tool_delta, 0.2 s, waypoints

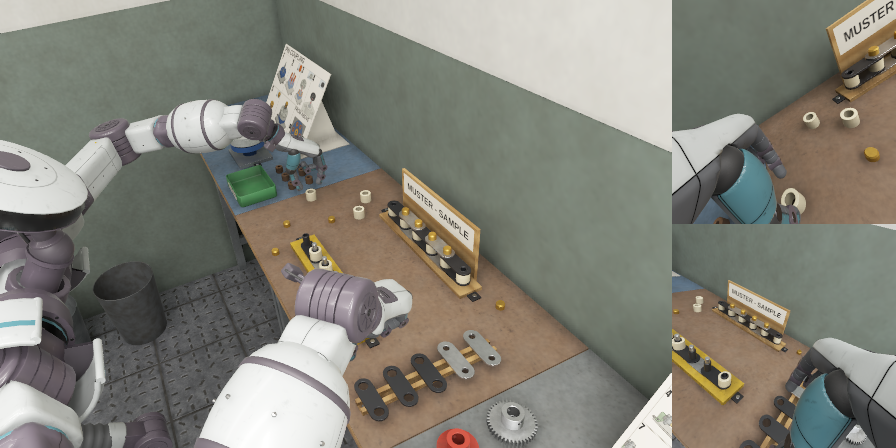R -5 669 605, -16 97 20, 77 0 63, 54, tips 22 7 153, 21 108 155, 9 54 93. L -159 777 1312, 0 100 0, -91 0 -42, 23, tips 21 -28 153, 22 -88 155, 8 -54 92. Base. Camera 1693, -6 58 81, 99 10 0

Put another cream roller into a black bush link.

R500500500500500500499t500500500m500500500 L492497509501500501499t500500500i500501500m500500500 B500500500
